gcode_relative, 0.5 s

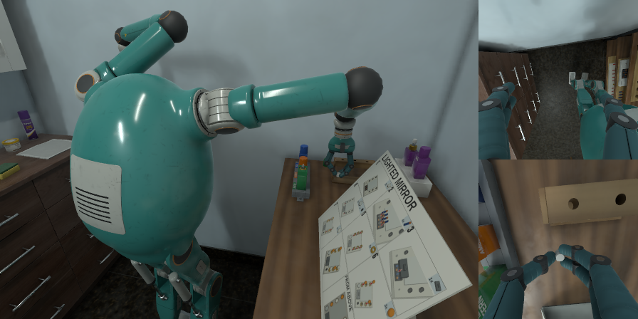R 388 -521 73, 0 -3 -100, 16 -99 3, 4, tips 0 -12 144, 12 9 146, -12 10 146. L 283 329 319, 0 0 -100, 0 -100 0, 126, tips 0 75 145, 12 -74 147, -12 -74 147. Base. Camera -533 -555 559, 80 39 -45, 43 -90 -3

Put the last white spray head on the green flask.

T1 G91 G1 X-56.9 Y75.3 Z79.6 A0.0 B0.0 C0.0 S0.0
